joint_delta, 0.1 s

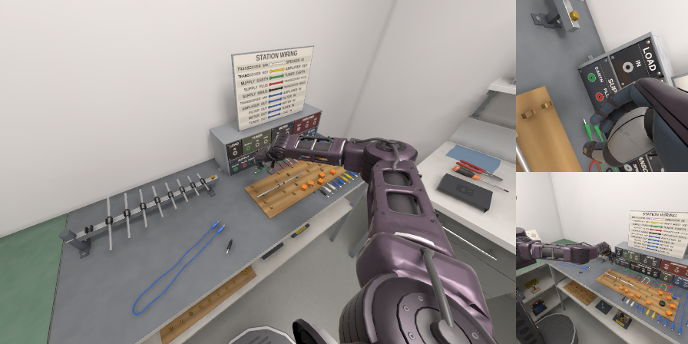R joints 87 60 -101 88 64 -40 10, 590 -323 986, 14 -28 -95, 90 44 1, 19, tips 13 24 105, 20 55 106, 5 55 106, -8 34 55, -18 32 50. Torso joints 728. Base. Head -28 42. Camera 123 -43 1456, 66 -35 -67, -47 -88 0

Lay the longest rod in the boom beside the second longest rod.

R500499500498500500499501t500500500i500500500m500500500r500500499l500500500 B489497471 E501500
